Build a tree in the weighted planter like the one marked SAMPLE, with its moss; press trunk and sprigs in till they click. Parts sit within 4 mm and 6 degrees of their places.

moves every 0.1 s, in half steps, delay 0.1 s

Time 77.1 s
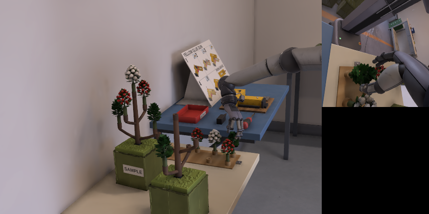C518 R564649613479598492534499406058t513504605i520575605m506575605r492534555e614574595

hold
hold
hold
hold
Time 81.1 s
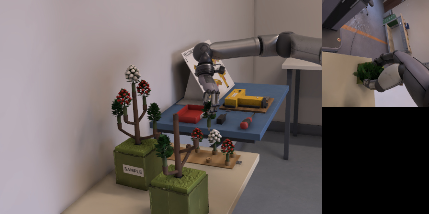C518 R535605563480598493531500405033t512517604i519563605m505561605r492536547e606559594

R438460376e426484459
R437464381500502500500e422486451
R441474391e426492449
R450484409
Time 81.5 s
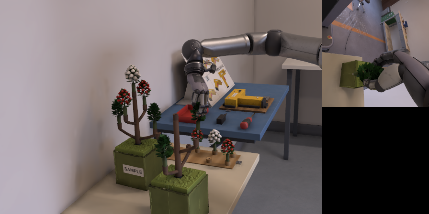C518 R524598542479598493529499404033t512517604i519563605m505561605r492536547e594556587

R465504434
R480518461
R492520481
R498512493
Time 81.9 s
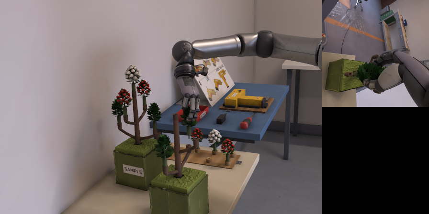C518 R516598529480598493529500404034t512516604i520563605m505561605r492536547e584556580

hold
R501500496502502501500
hold
R501498498
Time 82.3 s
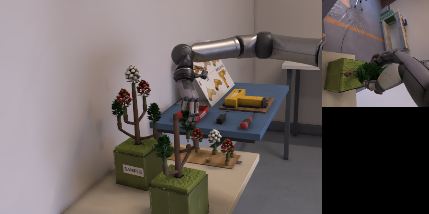C518 R516600529479598494528500404036t512514605i520564605m505562605r492536547e584556580

R501498498500500500500
R501502498t503523495
R502504497
R502508497
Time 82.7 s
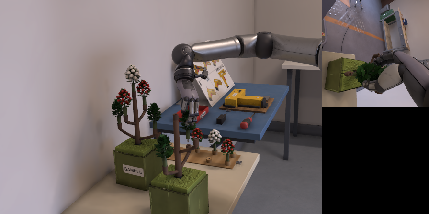C518 R516600529479598494528500404038t512513605i520564605m505563605r492536547e584556580

R502512497
R502516497
R502518497
R502514497
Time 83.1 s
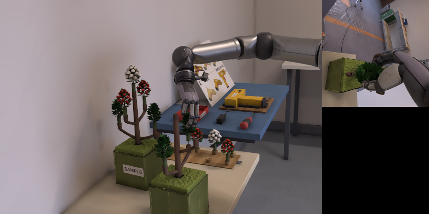C518 R516602529479598494528500404040t513512605i520565605m505563605r492536547e584557580

hold
hold
hold
hold
hold
